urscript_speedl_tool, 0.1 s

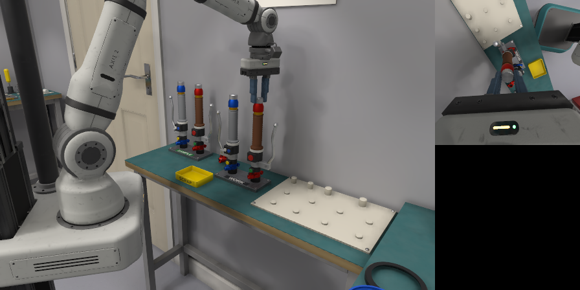R 127 210 976, 0 100 0, -90 0 -43, 27. Camera 499, 0 35 94, 100 0 0

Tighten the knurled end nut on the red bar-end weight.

speedl(in_tool([-0.002, -0.008, 0.002, 0.00, 0.00, 2.20]), a=5)
rq_move(207)
